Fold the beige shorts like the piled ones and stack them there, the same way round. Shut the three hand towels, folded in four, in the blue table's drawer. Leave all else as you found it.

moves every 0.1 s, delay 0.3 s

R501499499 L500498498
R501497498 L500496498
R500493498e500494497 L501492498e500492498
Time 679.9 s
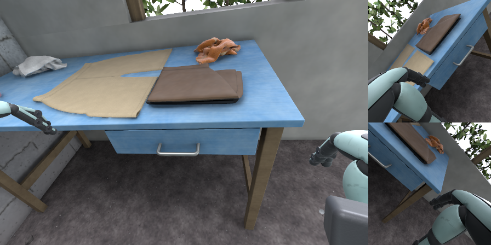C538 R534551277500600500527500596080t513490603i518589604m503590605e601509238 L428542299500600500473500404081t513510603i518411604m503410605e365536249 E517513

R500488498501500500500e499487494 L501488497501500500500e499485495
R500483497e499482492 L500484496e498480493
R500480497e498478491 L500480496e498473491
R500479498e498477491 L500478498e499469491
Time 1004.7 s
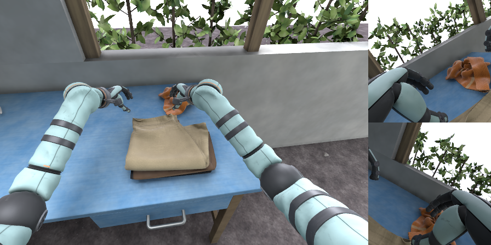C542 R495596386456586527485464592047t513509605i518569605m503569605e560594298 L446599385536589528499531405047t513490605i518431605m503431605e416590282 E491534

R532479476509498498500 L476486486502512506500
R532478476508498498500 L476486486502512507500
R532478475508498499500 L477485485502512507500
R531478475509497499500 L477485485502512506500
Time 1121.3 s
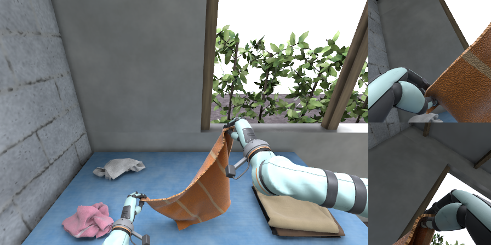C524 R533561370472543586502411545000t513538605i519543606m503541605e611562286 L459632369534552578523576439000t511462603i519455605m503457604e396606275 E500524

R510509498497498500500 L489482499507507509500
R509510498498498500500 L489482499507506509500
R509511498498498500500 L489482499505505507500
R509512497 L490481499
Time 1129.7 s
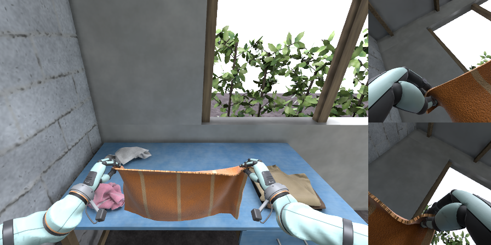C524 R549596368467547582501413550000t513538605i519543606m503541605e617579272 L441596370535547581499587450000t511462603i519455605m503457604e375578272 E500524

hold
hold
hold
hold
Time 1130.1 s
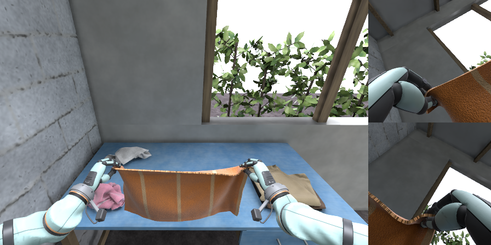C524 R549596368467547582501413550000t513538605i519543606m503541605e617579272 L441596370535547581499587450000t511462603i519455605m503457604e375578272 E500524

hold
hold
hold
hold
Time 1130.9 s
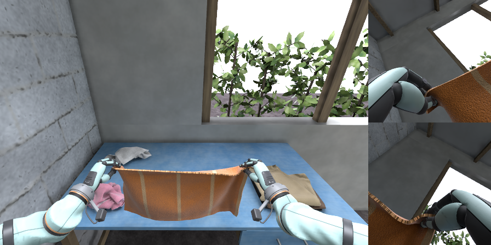C524 R549596368467547582501413550000t513538605i519544606m503541605e617579272 L441596370535547581499587450000t511462603i519455605m503457604e375578272 E500524

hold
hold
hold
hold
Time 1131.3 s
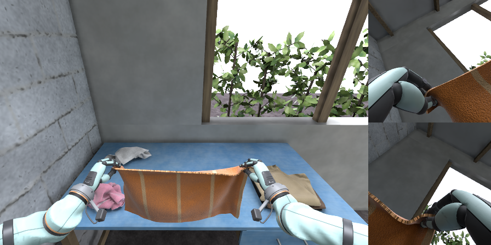C524 R549596368467547582501413550000t513538605i519544606m503541605e617579272 L441596370535547581499587450000t511462603i519455605m503457604e375578272 E500524

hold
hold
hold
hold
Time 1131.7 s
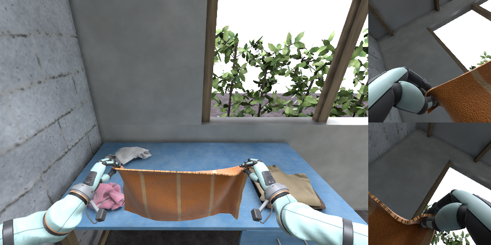C524 R549596368467547582501413550000t513538605i519544606m503541605e617579272 L441596370535547581499587450000t511462603i519455605m503457604e375578272 E500524

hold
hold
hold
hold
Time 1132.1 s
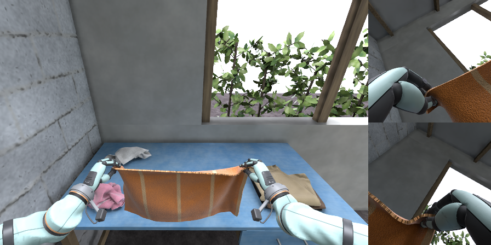C524 R549596368467547582501413550000t513538605i519544606m503541605e617579272 L441596370535547581499587450000t511462603i519455605m503457604e375578272 E500524

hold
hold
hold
R502499496 L501498496
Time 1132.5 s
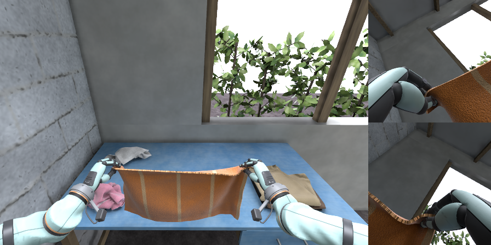C524 R549596368467547582501413550000t513538605i519544606m503541605e617579272 L441596370535547581499587450000t511462603i519455605m503457604e375578272 E500524

R503499494 L503498494500501500500
R505498491500499501500 L505498491500501499500
R507498489500498501500 L506499489500501499500
R507499488 L506499489500502499500
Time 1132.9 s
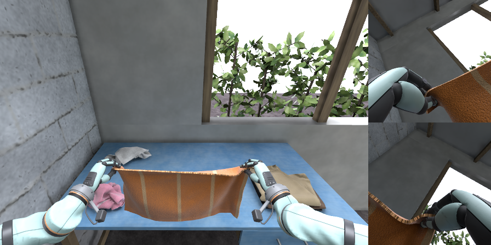C524 R550596367467547582501414550000t513538605i519544606m503541605e618579271 L442596368536547581499587450000t511462603i519455605m503457604e375577272 E500524

R506500488500499501500 L506498489
R505499491500499501500 L505498491500501499500
R503499494 L503499495
L501499497500501500500
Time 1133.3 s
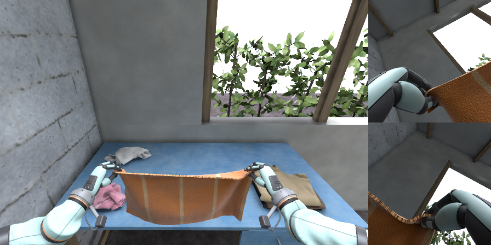C524 R552596362465547581501414550000t513538605i519544606m503541605e621578267 L445596364538547580499587450000t511462603i519455605m503457604e374578271 E500524

hold
R500498499
hold
hold
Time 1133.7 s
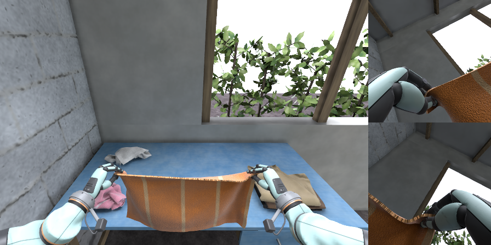C524 R553597361464547581501414550000t513538605i519544606m503541605e621577266 L445596363539546580499587450000t511462603i519455605m503457604e374578270 E500524

hold
L500498498
hold
hold
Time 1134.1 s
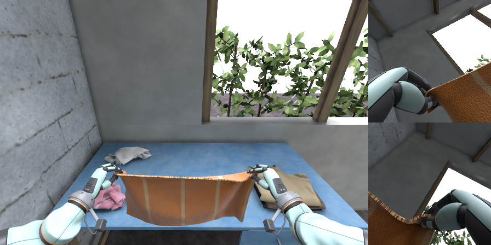C524 R553596361464547581501414550000t513538605i519544606m503541605e622577266 L445596363539546580499587450000t511462603i519455605m503457604e374578270 E500524

hold
R500500499 L501499499
R500504499e500507500 L501504499e502520495
R500511499e500514500 L500511499e504540488
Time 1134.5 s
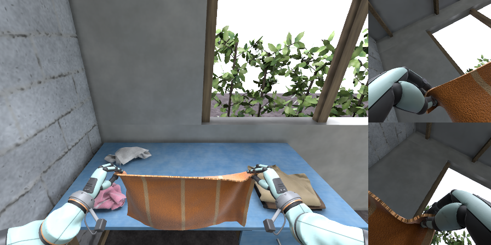C524 R553596361464547581501414550000t513538605i519544606m503541605e622577266 L445596363539546580499587450000t511462603i519455605m503457604e374578270 E500524

R500517499e500520500 L499518499500500500500e506551486
R500521499e500524500 L500522499e509555486
R500523499e501524501 L500522499500500500500e510551489
R500519500e501521502 L500518499e508543492
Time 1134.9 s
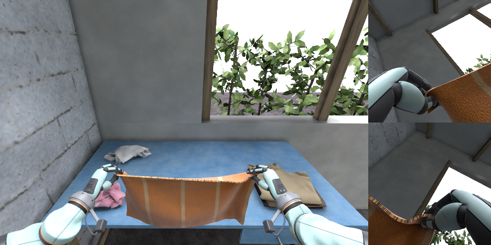C525 R553598360464547581501414550000t513538605i519544606m503541605e621579265 L446598362539547579499586449000t511462603i519455605m503457604e375588265 E500524

R500517499e502520502 L500517499e507538494
R500519499e502521501 L500519499e509539494
R500518499e502520502 L500518499e508536496
R500516499e502519502 L500517499e507533497
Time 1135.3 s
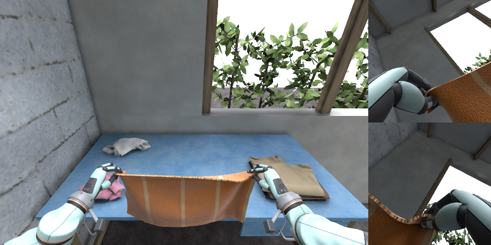C526 R553598357464547581501414550000t513538605i519544606m503541605e622579263 L445598359539547579499586449000t511462603i519455605m503457604e379598258 E500524

R500517499499500500500e502520502 L500517499e507533497
R500518499e502521502 L500518498e508534497
R500518498e502521502 L500518498e508534497
R500518498e502520503 L500518499e508533498
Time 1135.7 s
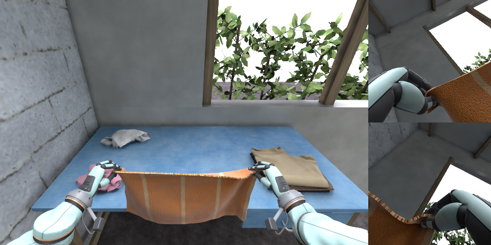C527 R553597354464547581501414551000t513538605i519544606m503541605e622577260 L445597356539547579499586449000t511462603i519455605m503457604e381602253 E500524

R500517499e502520503 L500517499e509534498
R500513499501500500500e503518503 L500514498e508532499
R500507498e503513503 L500507498e506526501
L500500498501500500500e507517500
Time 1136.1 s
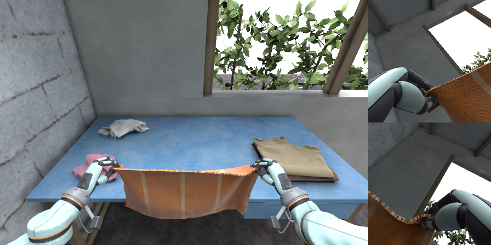C530 R553596349464548580501414551000t513538605i519544606m503541605e623577256 L445595351539547579499586449000t511462603i519455605m503457604e385608246 E500524

Le506507499
hold
hold
hold
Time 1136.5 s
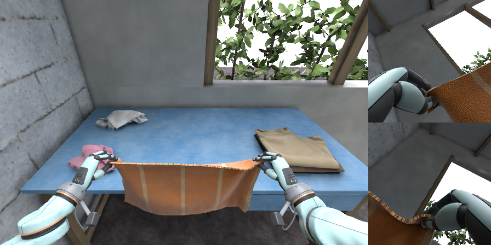C531 R553592346465547581501414550000t513538605i519544606m503541605e624574253 L445592348539547579499586450000t511462603i519455605m503457604e387610243 E500524

hold
R500500504499499500500 L500500504499500499500
R500500508498499501500 L499500509498500499500
R500500513497499501500 L499501513497501499500
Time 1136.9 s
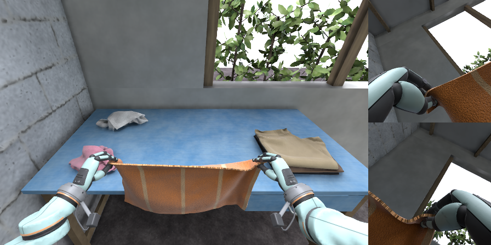C531 R553592346464547581501414550000t513538605i519544606m503541605e624574254 L445592348539547579499586450000t511462603i519455605m503457604e387611243 E500524

R499502517496499501500 L499502517496501499500
R500503518495499501500 L499503519495501499500
R501503518495498501500 L499503518495501499500
R500502518495498501500 L499503517495501499500
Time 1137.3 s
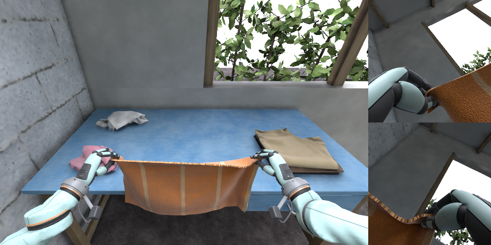C531 R553593352462550578501416554000t513538605i519544606m503541605e623574257 L445593354540550577500584446000t511462603i519455605m503457604e387608249 E500524

R500502517495499501500 L499503517495502499500
R500503517495499500500 L499503518495502499500
R500504517495499501500i495469481 L499504518495501500500
R501504517495499501500 L499505517495501500500
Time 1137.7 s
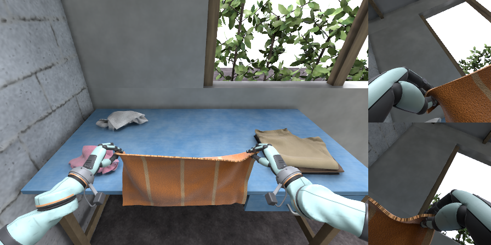C531 R553595360459555573501420560000t513539605i519544606m503541605e620574262 L445595362543555572500580440000t511462603i519455605m503457604e386603257 E500524

R501505516496499501500 L499505516495501499500
R500505516497499500500 L500504516496501499500
R500505516497500500500 L500505516497500500500
R500505516497500500500 L500506516498500500500
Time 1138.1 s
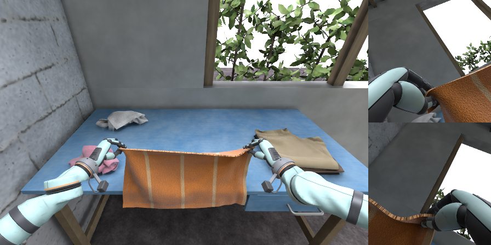C531 R553598368457559568501425566000t513539605i519544606m503541605e617574267 L445598370545559567499575434000t511462603i519455605m503457604e386598264 E500524

R500506516498500500500 L500506516498500500500
R500507516498501500500 L500506515498500500500
R500507515498501500500 L500507515498500500500
R500508515498500500500 L499508515498500500500
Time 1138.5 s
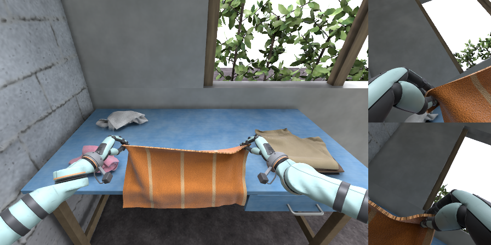C531 R553601376456562566501427569000t513539605i519544606m503541605e613576272 L446601378545562564499572431000t511462603i519455605m503457604e389595270 E500524

R501508515498500499500 L500509515497500500500
R501509515497500499500 L500509515
R500509515 L500508515498499500500
R500509515498501500500 L500509515498499500500
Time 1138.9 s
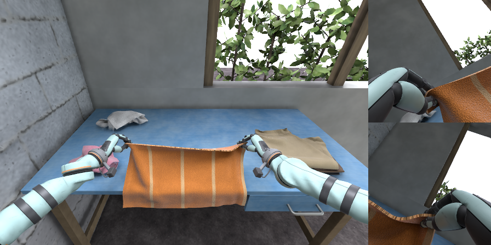C531 R554606383457564564501430571000t513539605i519544606m503541605e608579276 L446606386546564562499570428000t511462603i519455605m503457604e392593276 E500524

R500510514498501500500 L499510514498500500500
R500510514498500500500 L500510514498500500500
R500510514498500500500 L500510514497500501500
R500511514498501500500 L500511514
